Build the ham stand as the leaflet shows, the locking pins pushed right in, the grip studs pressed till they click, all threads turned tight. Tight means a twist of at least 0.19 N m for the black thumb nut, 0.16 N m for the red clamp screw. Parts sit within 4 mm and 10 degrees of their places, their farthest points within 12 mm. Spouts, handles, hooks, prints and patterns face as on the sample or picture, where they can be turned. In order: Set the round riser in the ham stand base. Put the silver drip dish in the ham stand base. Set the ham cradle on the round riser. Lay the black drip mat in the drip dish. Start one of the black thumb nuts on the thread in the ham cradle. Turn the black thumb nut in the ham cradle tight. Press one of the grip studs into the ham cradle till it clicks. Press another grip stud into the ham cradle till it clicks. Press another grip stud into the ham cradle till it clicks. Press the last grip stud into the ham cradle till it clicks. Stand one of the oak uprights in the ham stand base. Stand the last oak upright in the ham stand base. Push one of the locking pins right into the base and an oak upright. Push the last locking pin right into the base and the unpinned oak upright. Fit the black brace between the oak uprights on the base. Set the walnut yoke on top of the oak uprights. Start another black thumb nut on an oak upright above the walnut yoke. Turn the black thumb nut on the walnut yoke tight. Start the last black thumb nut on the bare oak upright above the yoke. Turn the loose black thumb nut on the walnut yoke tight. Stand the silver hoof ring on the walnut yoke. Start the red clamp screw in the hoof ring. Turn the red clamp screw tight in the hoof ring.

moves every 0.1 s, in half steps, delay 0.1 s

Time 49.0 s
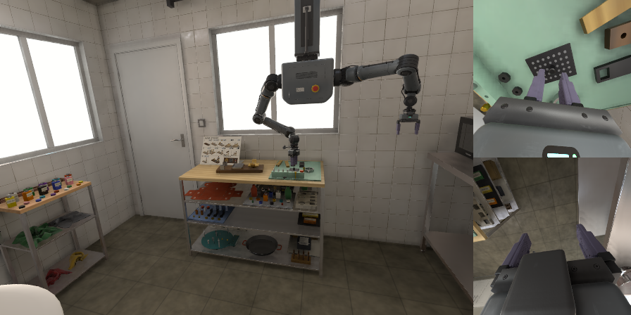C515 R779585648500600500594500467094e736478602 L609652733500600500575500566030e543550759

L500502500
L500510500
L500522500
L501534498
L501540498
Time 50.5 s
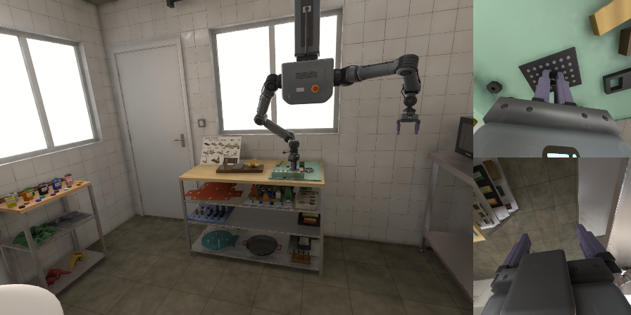C515 R779585648500600500594500467094e736478602 L609662733500600500575500566014e546553757

hold
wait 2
L500482500
L496464501
L473458507
L448462515e448466517
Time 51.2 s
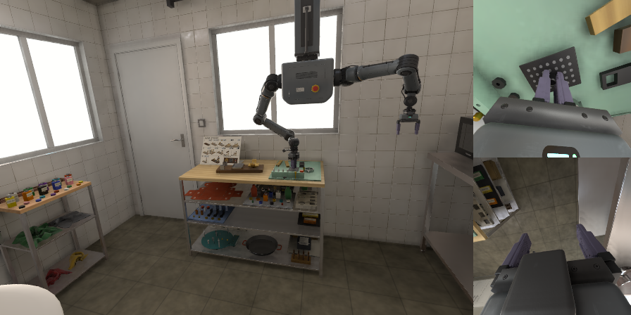C515 R779585648500600500594500467094e736478602 L609657733500600500575500566014e544552757

L423466523498498499500e429452518
L408468525498496499500e414444510
L398470526500496500500e408440502
L400472527500496500500e412436497
L400472527500496500500
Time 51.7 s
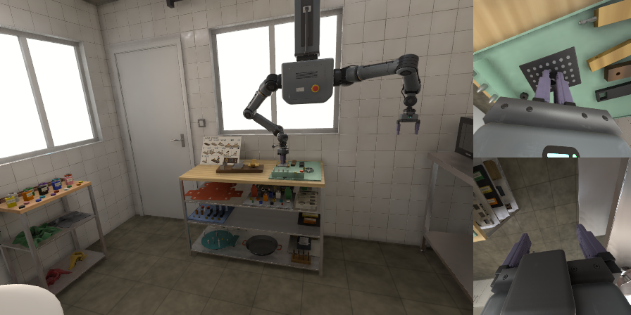C515 R779585648500600500594500467094e736478602 L585648740500600500573500568014e524539760

L400470527500496500500
L400472527
L399472529500498500500
L400474527500496500500
L400476527500496500500
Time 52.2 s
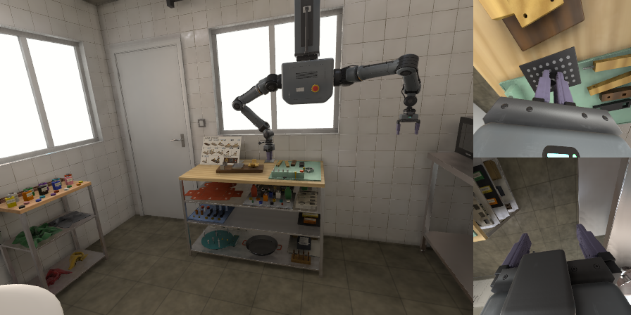C515 R779585648500600500594500467094e736478602 L558640747500600500571500570014e503519755

L400480527500496500500
L397484528500496500500
L395492528500496500500
L395500529
L397508528500496500500
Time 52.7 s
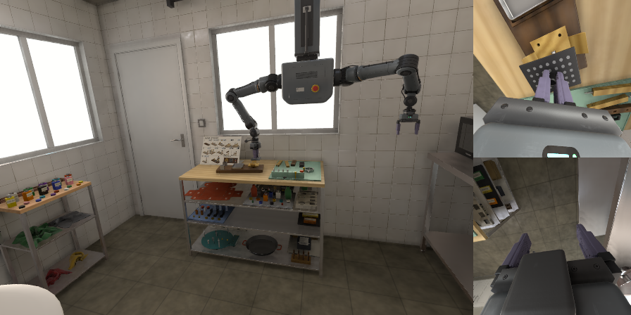C515 R779585648500600500594500467094e736478602 L529636755500600499568500573014e491503745

L399514529
L399522529502496501500
L400528527502496501500
L409534523499496502500
L422536520
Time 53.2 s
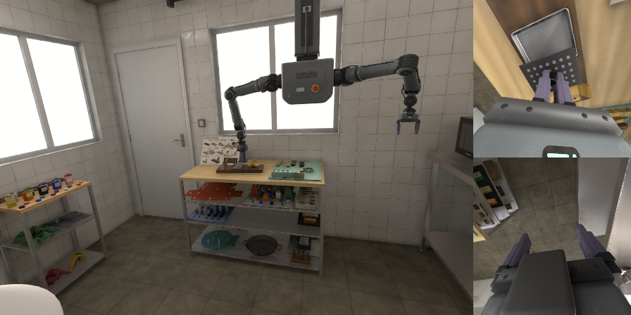C515 R779585648500600500594500467094e736478602 L502642762500600500566500575014e489499743

L448534515e514528516
L473530507
L493518504502498501500
L498506499
L500500500500500500500
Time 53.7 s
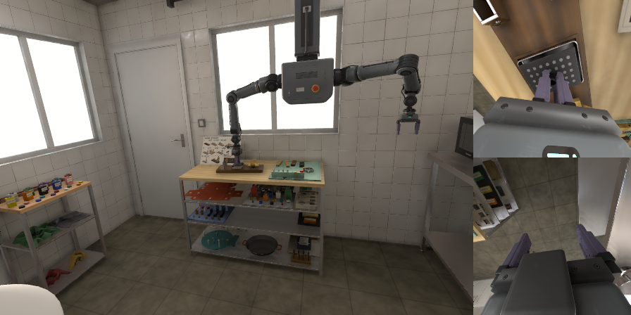C515 R779585648500600500594500467094e736478602 L492649765500600500565500576014e492506746

hold
hold
L499502502
L499506502
L500510500
L500512500
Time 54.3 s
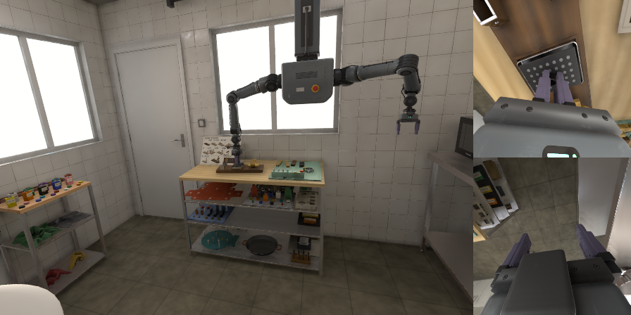C515 R779585648500600500594500467094e736478602 L492650765500600500565500576014e492507746

L500512500
L500512500
L500510500
L500510500
L500510500
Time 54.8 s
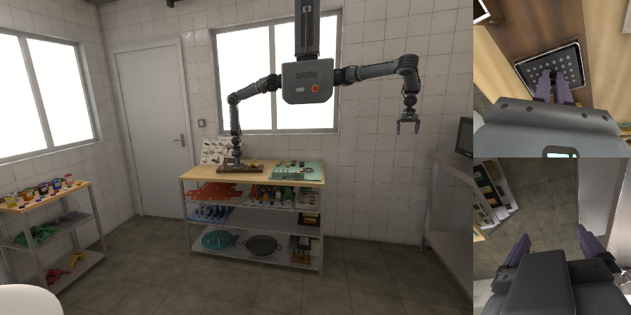C515 R779585648500600500594500467094e736478602 L492653765500600500565500576014e493510747

L500512500
L500510500
hold
L500500500
hold
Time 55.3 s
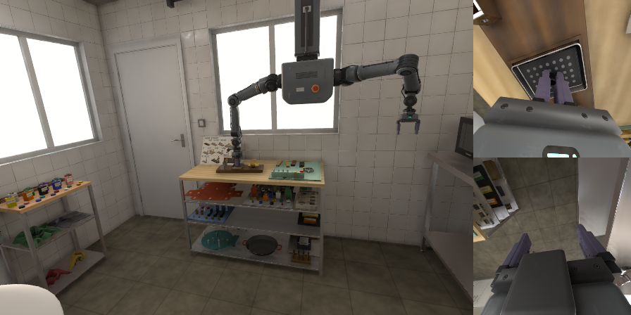C515 R779585648500600500594500467094e736478602 L492655765500600500565500576014e495512747

hold
hold
hold
hold
L500500500500500500510
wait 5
L500478500
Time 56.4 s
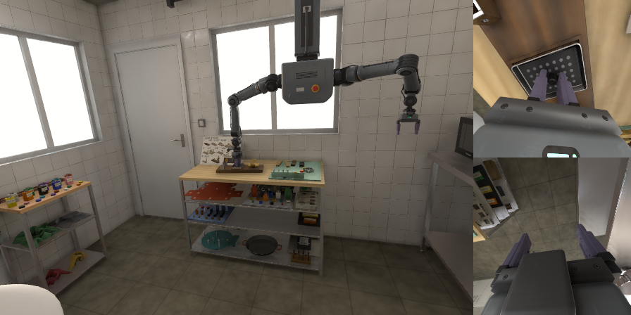C515 R779585648500600500594500467094e736478602 L492655765500600500565500576024e495512747

L501454498
L503434497500496500500
L516428488501490498513
L540442465501476498500
L568462442498462499500
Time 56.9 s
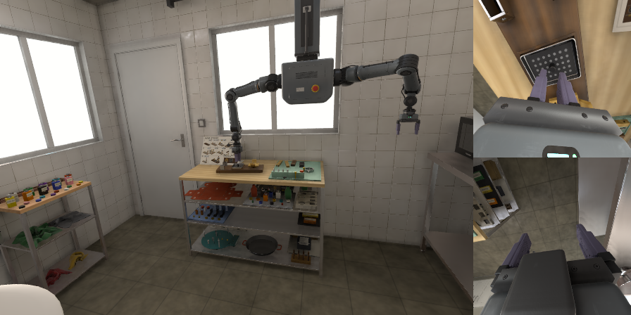C515 R779585648500600500594500467094e736478602 L493642764500600500562500578024e489500743

L588480427498452499500
L594492422500446500500
L595500416500444500500
L597504417500444500500
L596506420500444500500
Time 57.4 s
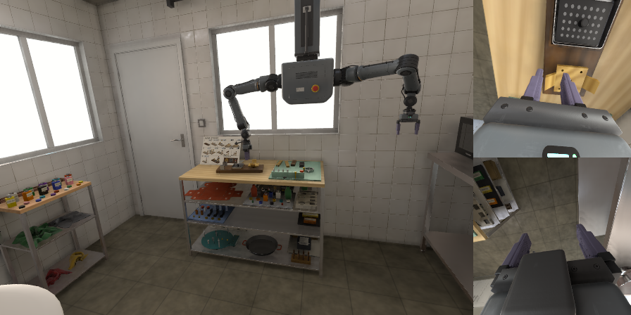C515 R779585648500600500594500467094e736478602 L516637745500600500522500598037e487496740

L596508420500444500500
L597508418500444500500e522560516
L595508418500444500500
L596510420501446498500
L595510416501446498500
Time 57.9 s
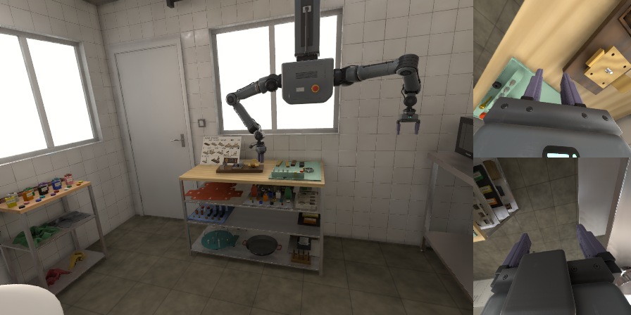C515 R779585648500600500594500467094e736478602 L542639723500600500469500595037e492511743

L597510418500444500500
L594512420498444499500e550592484
L591516425500448500500
L583520429500452500500
L573526437500458500500
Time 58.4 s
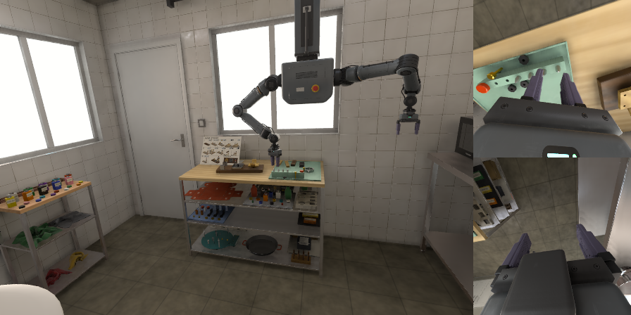C515 R779585648500600500594500467094e736478602 L568642701500600500426500567037e504536739

L557534451500466500500
L535540472500480500500
L513538489
L500524500
hold
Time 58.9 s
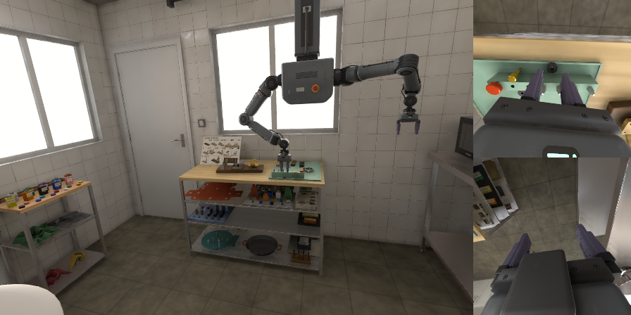C515 R779585648500600500594500467094e736478602 L581651690500600500411500546037e515550729

hold
hold
L503512503500496500500e506504502
L503524503500494500500
L503536503501496498500
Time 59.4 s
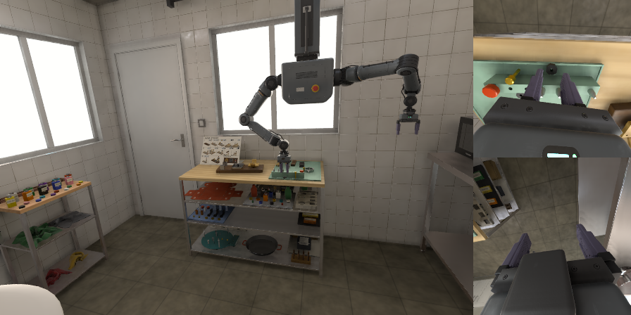C515 R779585648500600500594500467094e736478602 L581653690500600500411500545037e515551729

L500542500
L500536500
L502526501
L500514500
hold
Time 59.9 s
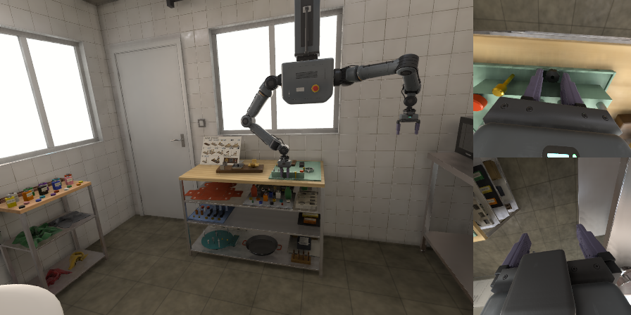C515 R779585648500600500594500467094e736478602 L581663690501600500410501543037e518554727

hold
L499498502499500502463
hold
L500500500
hold
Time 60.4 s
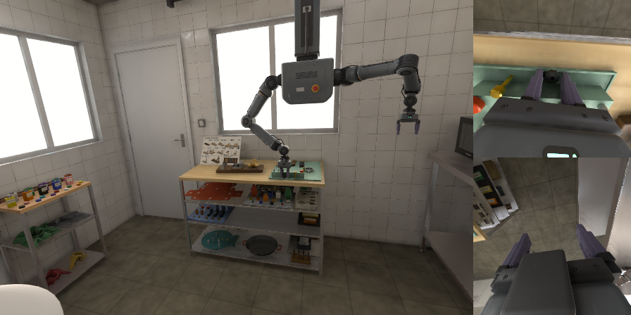C515 R779585648500600500594500467094e736478602 L581663690500600500410500543037e519554726

hold
hold
hold
hold
L500480500
L500458500
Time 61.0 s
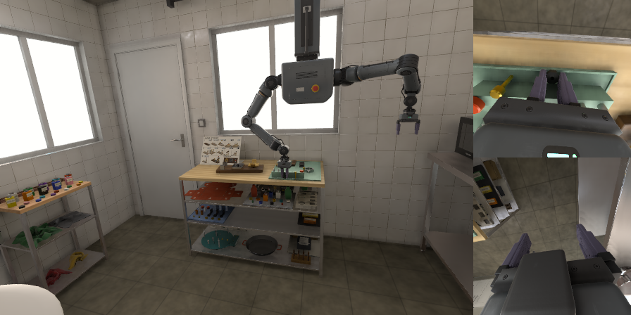C515 R779585648500600500594500467094e736478602 L581663690500600500410500543025e519554726

L498434501e477478523
L494416507500498500500
L484418521500494500500
L470434535500490500500
L456452556500484500500
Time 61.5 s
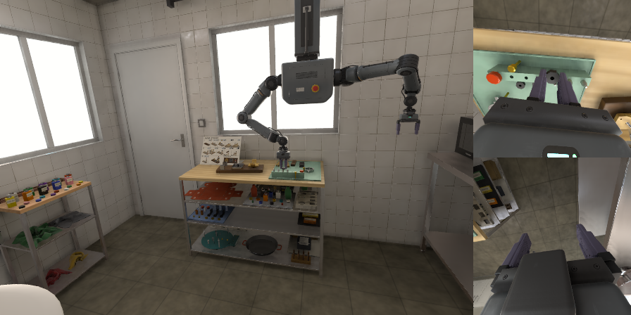C515 R779585648500600500594500467094e736478602 L579643693500600499409500541025e511547731

L443468572500480500500e441426517
L435484580500478500500e449422521
L434494584500478500500e457426520
L432498583500476500500e464430517
L431500585500476500500e472436517
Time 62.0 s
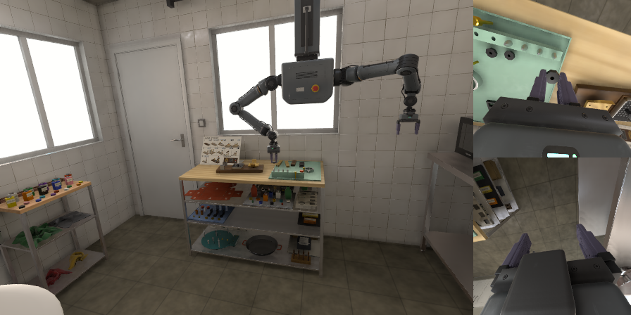C515 R779585648500600500594500467094e736478602 L563637713500600500402501522025e497527736

L431502585500476500500e479440517
L431502585500476500500
L431502585500478500500
L431502587499478502500
L433502586499476502500
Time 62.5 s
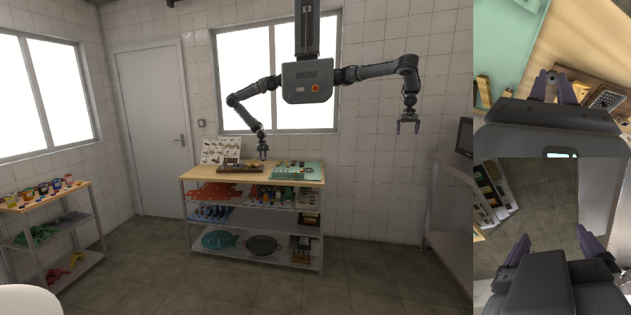C515 R779585648500600500594500467094e736478602 L544638737501600500400501500025e491511740

L434502584500476500500
L438504576500480500500
L447506564502482501500
L468514543502488501500
L484520521
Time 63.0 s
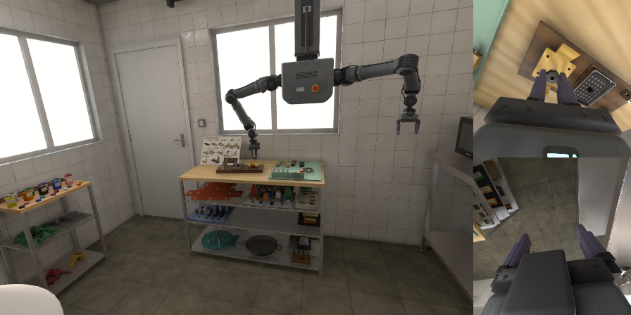C515 R779585649500600500594500467094e736478602 L527639757500600500402500480025e489505741

L496516507500498500500
hold
hold
hold
L500506500502500501500
L499512502506500502500
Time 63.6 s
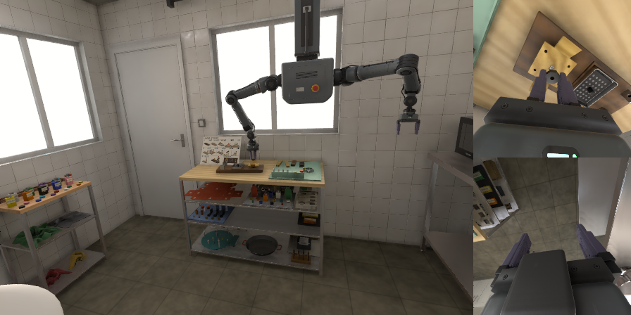C515 R779585648500600500594500467094e736478602 L526641759500600500402500479025e490507742

L500514500508500502500
L499512502506500502500
L499508502
hold
hold
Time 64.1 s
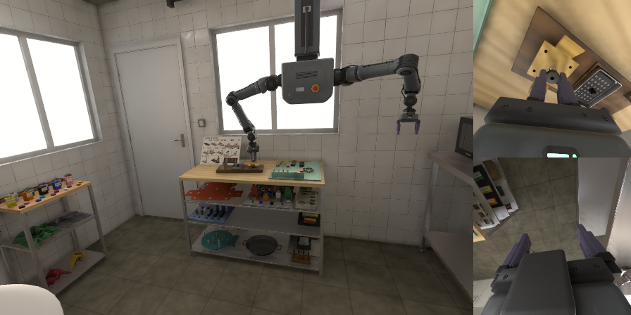C515 R779585648500600500594500467094e736478602 L526644759499600504402500479025e491509741

hold
L500502500
L500506500501500502500
L500510500
L500512500
L500512500
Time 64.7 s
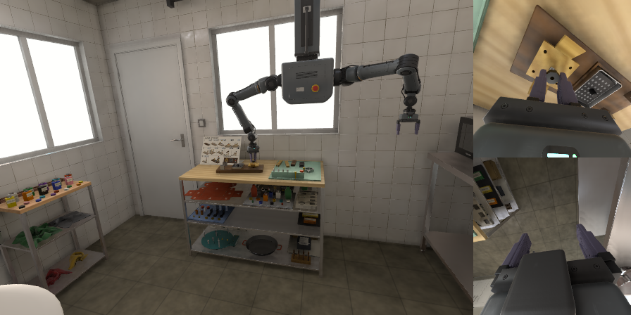C515 R779585648500600500594500467094e736478602 L526646759498600505402499479025e491510741

L500510500
L500510500
L500512500
L500512500
L500512500
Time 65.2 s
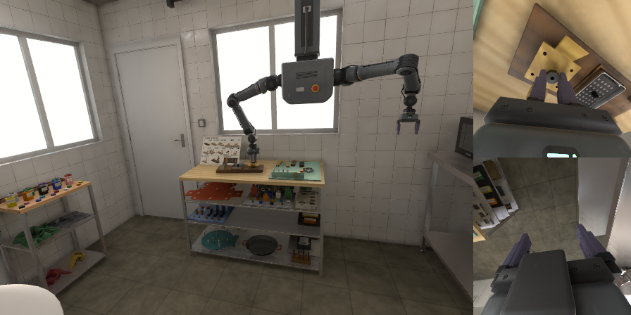C515 R779585648500600500594500467094e736478602 L526649759498600505402499479025e492513742

L500510500
L502500501
L500500500
hold
hold
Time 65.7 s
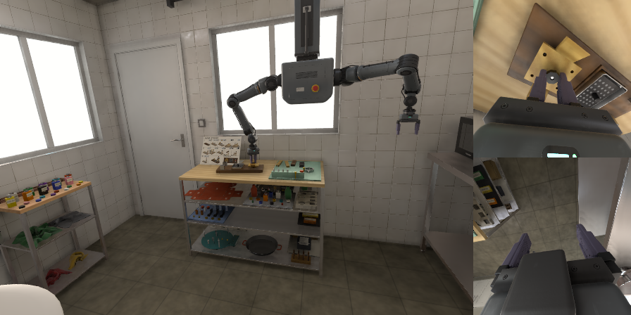C515 R779585648500600500594500467094e736478602 L526649759498600505402499479025e492513741

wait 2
L500500500500504500500
L500500500500528500500
L502500501500556500500
L502500501500582500500
L502500501500600500500
